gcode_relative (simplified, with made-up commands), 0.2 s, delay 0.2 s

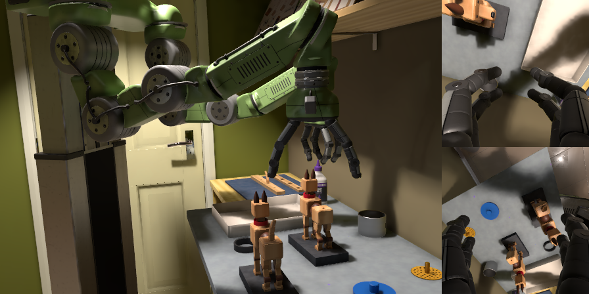R 597 -232 272, 0 0 -100, -99 -14 0, 126, tips 18 -74 147, 18 74 147, -18 74 147, -18 -74 147. L 558 177 215, 0 1 -100, -75 66 1, 40, tips 19 28 147, 18 -28 146, -18 -28 146, -18 28 146. Base. Camera 710 -972 436, -36 92 -16, 93 36 -5

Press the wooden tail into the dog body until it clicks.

T2 G91 G1 X-22.6 Y39.9 Z-4.9 A0.1 B-0.1 C7.4 S40.1
